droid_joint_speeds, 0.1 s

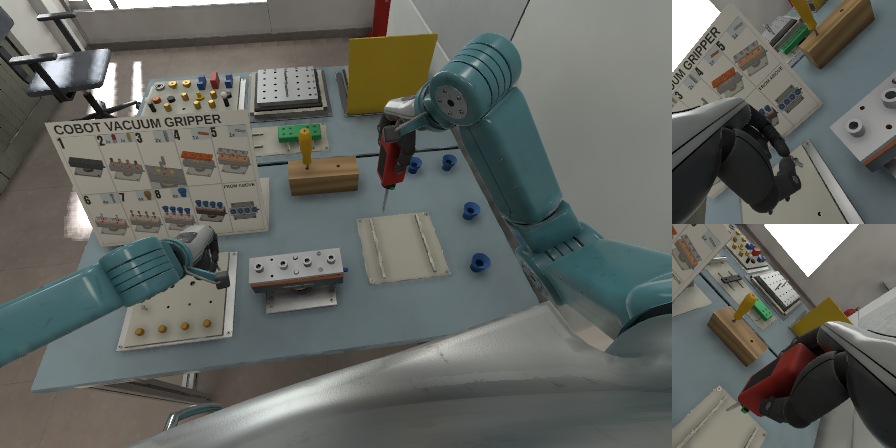R joints 28 28 -16 127 23 -108 32, 439 -238 297, 0 0 -100, 100 -4 0, 35, tips 16 21 124, 25 71 125, 7 71 125. L joints 47 41 -79 116 18 -71 69, 415 128 135, 0 0 -100, -98 17 0, 0, tips 17 -36 106, 19 -54 108, 7 -44 67. Torso joints 508. Base. Head -17 56. Camera 88 -21 673, 53 -17 -83, -30 -96 0

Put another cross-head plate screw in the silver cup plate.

[0.00, 0.00, 0.00, 0.00, 0.00, 0.00, 0.00, 0.78, 0.000, 0.000, 0.000, 0.000, 0.000, 0.000, 0.000, 0.000, 0.000, 0.04, -0.70, 0.01, -0.23, -0.09, -0.46, 0.07, 0.99, 0.000, 0.000, 0.000, 0.000, 0.000, 0.000, 0.000, 0.000, 0.000, 0.000, 0.000, 0.000, 0.00, 0.00, 0.00]
